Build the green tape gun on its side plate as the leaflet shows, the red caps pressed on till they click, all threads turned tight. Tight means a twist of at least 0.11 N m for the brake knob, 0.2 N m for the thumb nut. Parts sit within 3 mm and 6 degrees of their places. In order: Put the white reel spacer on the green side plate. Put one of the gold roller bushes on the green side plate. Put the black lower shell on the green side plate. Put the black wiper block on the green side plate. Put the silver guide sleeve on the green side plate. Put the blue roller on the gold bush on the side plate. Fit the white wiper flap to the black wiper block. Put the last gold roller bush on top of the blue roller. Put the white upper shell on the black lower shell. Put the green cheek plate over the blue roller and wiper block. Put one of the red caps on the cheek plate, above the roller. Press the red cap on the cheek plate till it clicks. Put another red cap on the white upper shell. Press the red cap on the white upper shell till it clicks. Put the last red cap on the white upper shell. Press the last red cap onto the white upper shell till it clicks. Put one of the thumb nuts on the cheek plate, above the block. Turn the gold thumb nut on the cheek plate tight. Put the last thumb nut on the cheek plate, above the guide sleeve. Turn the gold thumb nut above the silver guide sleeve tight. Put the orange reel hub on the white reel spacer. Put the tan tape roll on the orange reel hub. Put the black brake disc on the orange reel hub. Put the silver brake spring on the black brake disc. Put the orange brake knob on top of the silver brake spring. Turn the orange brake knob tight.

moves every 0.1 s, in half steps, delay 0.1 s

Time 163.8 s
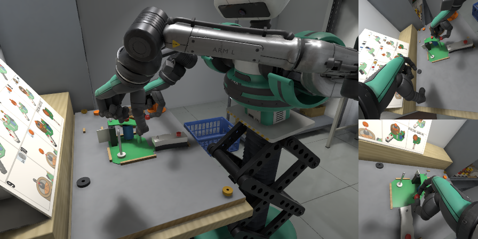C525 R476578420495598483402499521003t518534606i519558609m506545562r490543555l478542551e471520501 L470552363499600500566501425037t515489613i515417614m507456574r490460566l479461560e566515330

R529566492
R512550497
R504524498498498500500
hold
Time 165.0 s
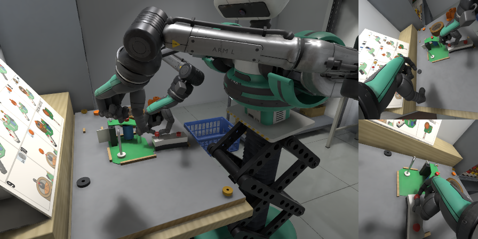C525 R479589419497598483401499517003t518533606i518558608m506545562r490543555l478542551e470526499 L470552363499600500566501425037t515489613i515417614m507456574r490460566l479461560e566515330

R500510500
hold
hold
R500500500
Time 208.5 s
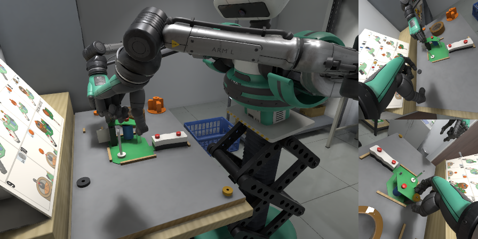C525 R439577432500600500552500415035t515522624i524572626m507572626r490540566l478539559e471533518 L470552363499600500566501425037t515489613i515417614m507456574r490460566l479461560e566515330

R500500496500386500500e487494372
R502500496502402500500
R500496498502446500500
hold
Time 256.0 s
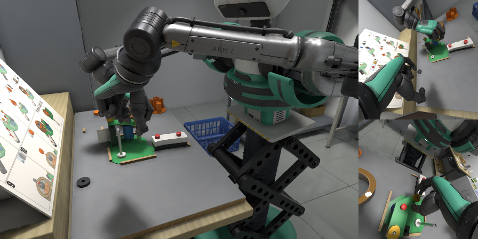C525 R462577427501600500599500515035t515522625i524571625m506572625r490540566l478540559e470530495 L470552363499600500566501425037t515489613i515417614m507456574r490460566l479461560e566515331

R502498500504420502500
R500498500504462502500
hold
hold
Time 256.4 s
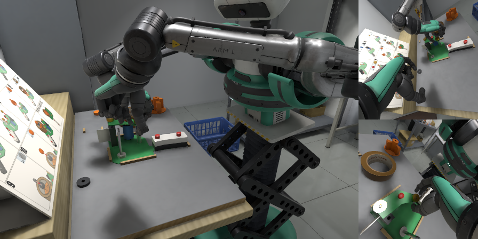C525 R463577426500600501576499565035t515522625i524571625m506572625r490540566l478540559e473524484 L470552363499600500566501425037t515489613i515417614m507456574r490460566l479461560e566515330

hold
R500498500
Rt500504500i499497500m500497500
R500498500500506502500t500509500i500492500m500492500
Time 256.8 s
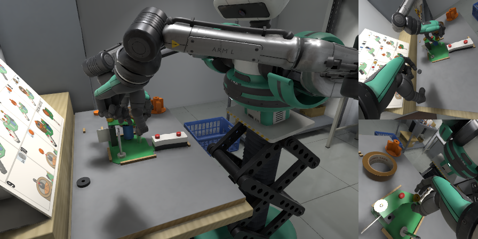C525 R462577426500600501576499565034t515523625i524571625m506572625r490540566l478540559e473524484 L470552363499600500566501425037t515489613i515417614m507456574r490460566l479461560e566515330

R498500502500510502500t500512500i500489500m500489500
R498500502500514500500t500502499i500499500m500499500
R498500500500516500500t500506498i499499499m500498499r500500498l501500499e499496506
R498500500500520500500t501513495i498496498m500495497r500500497l501500497
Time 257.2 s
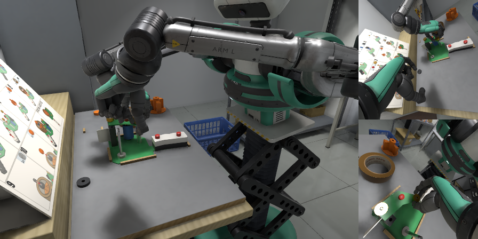C525 R462577427499600501581500559021t515530624i524565625m506567626r490540566l478540559e472524485 L470552363499600500566501425037t515489613i515417614m507456574r490460566l479461560e566515330

R500498500500534500500t501514495i499494498m500493497
R500498502498566500500t501509498i499495499m500495498r500500497e490502543
R500498502498598500500t501509498i499494499m500493498r500500497l500500498
R500498504498612500500t501510498i499493499l501501498e490498593
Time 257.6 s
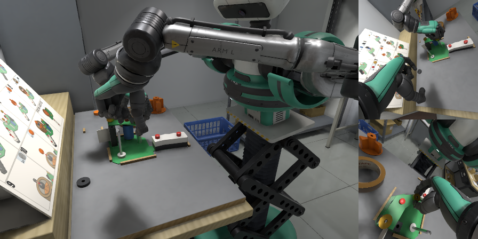C525 R462577427499600501599501515018t515533623i524566625m506567625r490540562l479540556e471524494 L470552363499600500566501425037t515489613i515417614m507456574r490460566l479461560e566515330

R502498502498616500500t502512496i499492497m499492497r500500497l501501498
R500498502500616500500t502514495i499492497m499491497r500500497l500501498e508488615
R500498502498616500500t502515495l500500498
R502498502498616500500i498491498r500501498l500500498e525474603
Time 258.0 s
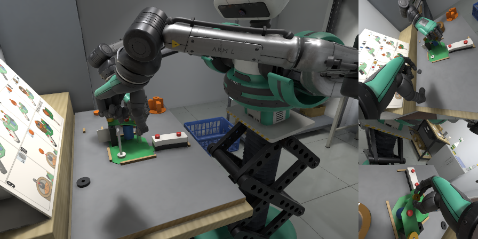C525 R462577427500600502583501444017t515533623i524565625m506565625r491540559l479541553e471523511 L470552363499600500566501425037t515489613i515417614m507456574r490460566l479461560e566515330

R502498502498614500500l500501498
R502498500498604502500e534452567 Le500500500
R502498498498594502500r499501499
R502498498498584500500e533430519
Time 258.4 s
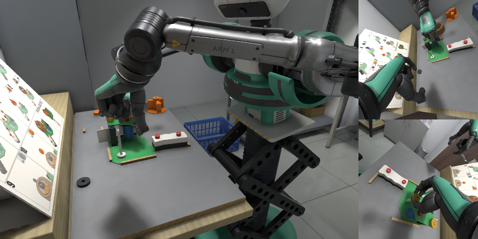C525 R463577427500600501517501402017t516533623i524565625m505565625r491541558l479542551e477516529 L470552363499600500566501425037t515489613i515417614m507456574r490460566l479461560e566515331

R502498498498574500500
R502498498498568500500r500501499
R502498498500568500500e518450479
R502498498500572500500e499490484
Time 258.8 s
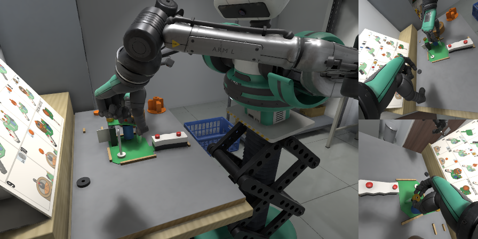C525 R463577428501600500458500409017t515533624i524564625m505565625r490542557l478542551e484499528 L470552363499600500566501425037t515489613i515417614m507456574r490460566l479461560e566515330

R502498498500576500500e483520485
R500498498500580500500e476522470
R500498498500594500500
R500498496500608500500e488476405
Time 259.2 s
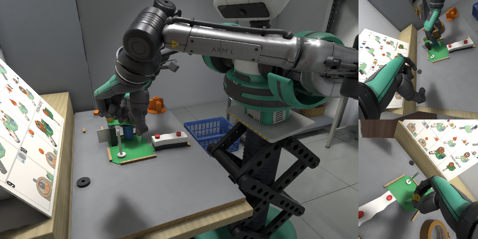C525 R463577427501600499414500449017t515533624i524564625m505565625r490542556l478542551e480501522 L470552363499600500566501425037t515489613i515417614m507456574r490460566l479461560e566515330

R500498496502616500500
R500498496502618500500e500480380
R500498498502618500500
R500498498502616500500e505506398
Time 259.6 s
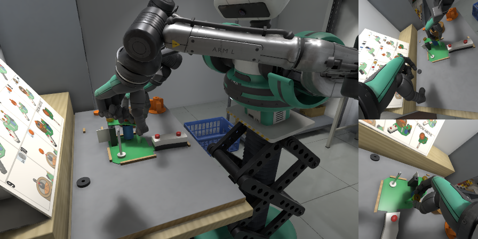C525 R463577427499600498402499521017t515533624i524564625m505565625r490542556l478542551e479497504 L470552363499600500566501425037t515489613i515417614m507456574r490460566l479461560e566515330

R498498498502616498500
R500498500502610498500e508516424
R502498500502570498500
R502498500
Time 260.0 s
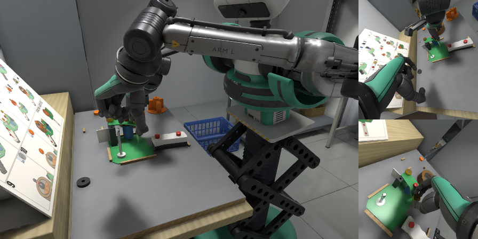C525 R462577426498600500447499585017t515533624i524564625m505565625r490542556l478542551e481500485 L470552363499600500566501425037t515489613i515417614m507456574r490460566l479461560e566515330

R502498500500504498500t501513496i499493498m501495498r500501499
Rt501510497i499495498m501496498
Rt501507498i499496499m501497499
R502498500500496500500t500503499i499498499m500498499
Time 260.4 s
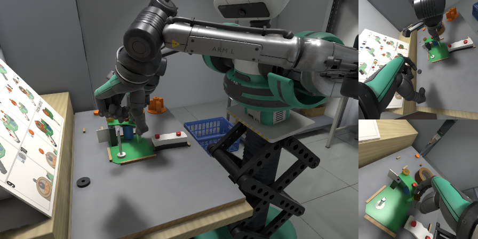C525 R463577426498600500451499587018t515532624i524565625m506566625r490543556l478542551e481500483 L470552363499600500566501425037t515489613i515417614m507456574r490460566l479461560e566515330

R502498502500488500500t500499500i499500500m499500500r500499501
R502498502500480500500t500499500i500501500m499501500
R502498500500470500500t500498500i500501500m500502500
R502500500500440500500t500498500i500502500m500503500e501482536
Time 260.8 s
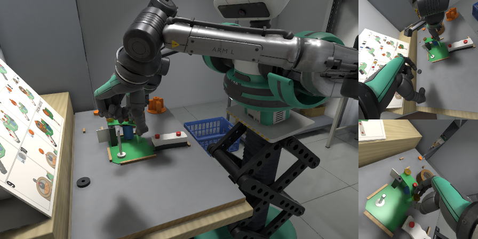C525 R463577427498600500439499579021t515531624i524566625m505567625r490542557l478542551e481499485 L470552363499600500566501425037t515489613i515417614m507456574r490460566l479461560e566515330

R502500502500410500500t500493500i500505500m500506500r500500501l500499501
R502498504500396500500t500493500i500505500m500506500r500499504l500498504e497482582
R502498504498392500500t500494500m501503500r500499503l500499503
R502500504498390500500r500499507l501499506e499500604
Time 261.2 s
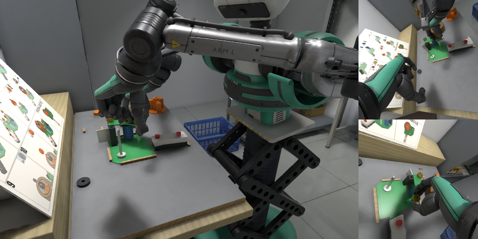C525 R463577427499600499402499519034t515524624i524571625m505573625r490541560l478540554e480496501 L470552363499600500566501425037t515489613i515417614m507456574r490460566l479461560e566515330

R502500504500390500500
R502498504500392500500t500499500e505524609
R500500504498394500500r500500502l500500502
R498500502498402500500
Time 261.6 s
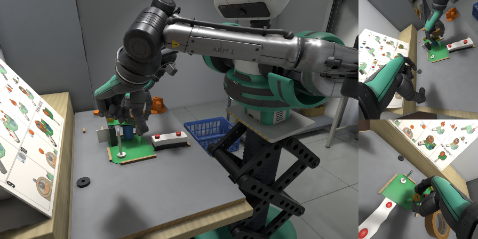C525 R463577427500600500413500450035t515522624i524572625m506572625r490540565l479540558e480498518 L470552363499600500566501425037t515489613i515417614m507456574r490460566l479461560e566515330

R498500504498410498500t500499501e507530559
R498500504498418498500
R496498502498422500500e491550529
R496500502498424500500r500500501
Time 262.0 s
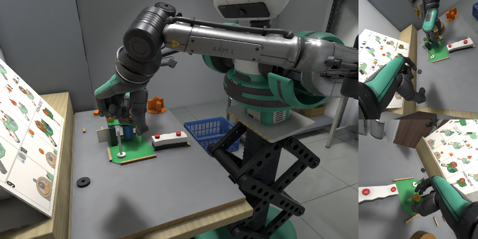C525 R463577428501600500462501408036t515521625i524572625m506572625r490540565l479540559e481505531 L470552363499600500566501425037t515489613i515417614m507456574r490460566l479461560e566515330

R494502501498424498500
R496502500498418498500
R496500500500412498500
R498500500500404498500e471536443
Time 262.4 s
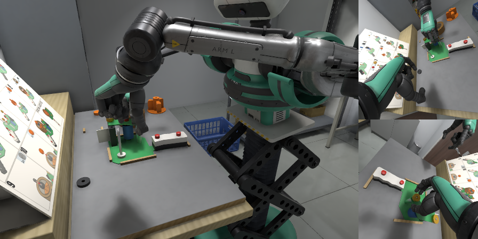C525 R463577428501600500520500402036t515521625i524572625m506572625r490540566l479540559e477518532 L470552363499600500566501425037t515489613i515417614m507456574r490460566l479461560e566515330

R498500498500396498500
R498500496500392500500
R500500498500390500500e479518398
R500500498500390500500
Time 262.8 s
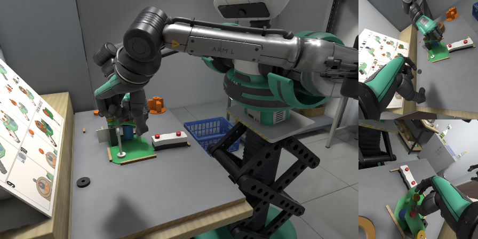C525 R462577427500600500582500443036t515521625i524572625m506572625r490540566l479540559e471525518 L470552363499600500566501425037t515489613i515417614m507456574r490460566l479461560e566515330

R500500496502390500500e497504393
R500502496502390500500
R500498498502398500500e510494410
R502498500504436500500
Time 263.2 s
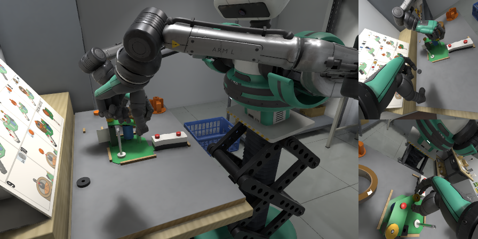C525 R462577427501600499598499520036t515521625i524572625m506572625r490540566l479540559e470527496 L470552363499600500566501425037t515489613i515417614m507456574r490460566l479461560e566515330

R502498500504476502500
hold
hold
hold
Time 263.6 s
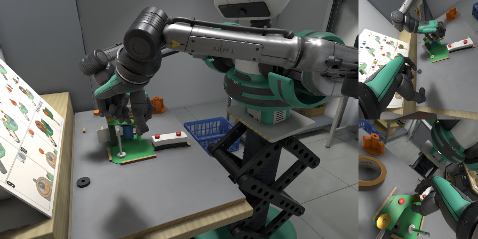C525 R462577427500600501592499538036t515521625i524572625m506572625r490540566l479540559e471526489 L470552363499600500566501425037t515489613i515417614m507456574r490460566l479461560e566515331

hold
R500500500
hold
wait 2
R500500500500504500500t500507500i500495500m500495500
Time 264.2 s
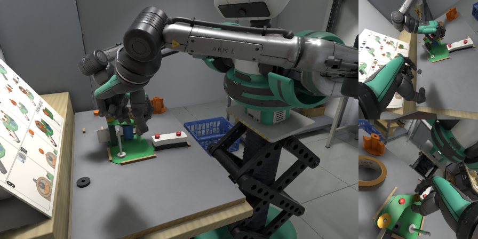C525 R462577427500600501592500538036t515521625i524572625m506572625r490540566l479540559e471526489 L470552363499600500566501425037t515489613i515417614m507456574r490460566l479461560e566515330

R500498500498510500500t500512500i500489500m500489500
R500498502498514500500t500512500i500488500m500488500
R498498502500516500500t501505499i500498500m500498500r500500499
R498500502500520500500t502511496i499496498m500497498r500500498l500500499
